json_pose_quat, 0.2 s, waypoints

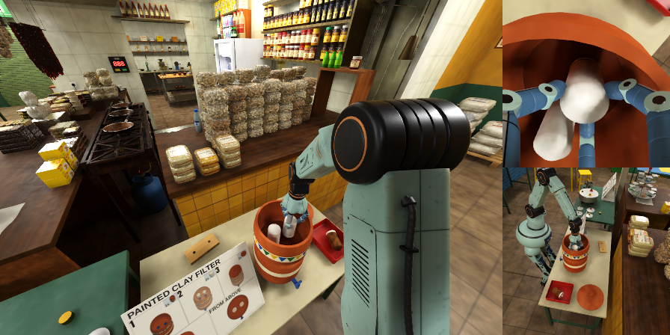R 399 -147 304, 0 0 -100, -99 -15 0, 44, tips 0 -32 145, 25 15 145, -25 15 146. Base. Camera 52 176 889, 76 -31 -58, -38 -92 0
{"arm": {"position": [0.399, -0.147, 0.304], "rotation": [0.000, 0.757, -0.654, 0.000], "gripper": 0.044, "thumb": [0.000, -0.032, 0.145], "index": [0.025, 0.015, 0.145], "middle": [-0.025, 0.015, 0.146]}, "base": [0.000, 0.000, 0.000]}

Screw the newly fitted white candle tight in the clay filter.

{"arm": {"position": [0.399, -0.146, 0.304], "rotation": [0.000, 0.658, -0.753, 0.000], "gripper": 0.029, "thumb": [0.000, -0.013, 0.138], "index": [0.001, 0.002, 0.133], "middle": [-0.002, 0.000, 0.134]}}
